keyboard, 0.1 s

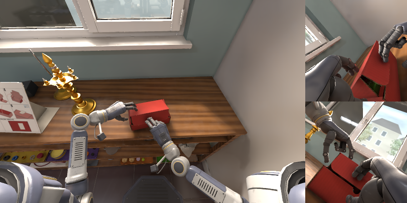R -16 552 290, -42 56 72, -29 -83 48, 42, tips 15 18 124, 23 75 126, 6 76 125, -10 40 66, -22 39 59. L -122 521 347, 44 83 34, -66 56 -50, 62, tips 15 -8 125, 24 -85 126, 6 -85 126, -10 -41 66, -21 -39 60. Base. Head 0 50. Camera 633, 0 77 64, 100 0 0

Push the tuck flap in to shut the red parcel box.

R> x1 L> d3 f1 w3 i1
